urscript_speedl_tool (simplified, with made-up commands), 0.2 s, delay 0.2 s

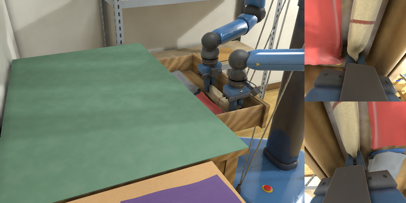R 250 600 1142, 6 100 2, -94 7 -34, 13. L 320 607 949, 7 100 2, 94 -8 34, 12. Base. Camera 1312, -1 50 86, 100 2 0

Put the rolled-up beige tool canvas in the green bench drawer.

right: speedl(in_tool([0.000, 0.000, 0.000, 0.00, 0.00, 0.00]), a=5)
right: rq_move(194)
left: speedl(in_tool([0.000, 0.000, 0.005, 0.00, 0.00, 0.00]), a=5)
left: rq_move(181)
set_base([0.000, 0.000, 0.00])
